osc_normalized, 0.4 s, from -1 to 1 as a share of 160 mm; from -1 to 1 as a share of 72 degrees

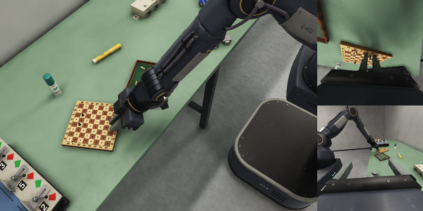R 454 -62 215, -9 99 -7, 100 8 -2, 110. L 507 613 31, 44 48 -76, -74 67 -1, 13. Camera 134 809 755, 36 -39 -85, -79 -61 -5

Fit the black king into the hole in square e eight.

[-0.001, 0.003, 0.000, 0.000, 0.000, 0.000, -1.00, 0.054, -0.200, 0.174, -0.014, 0.009, -0.017, 0.74]
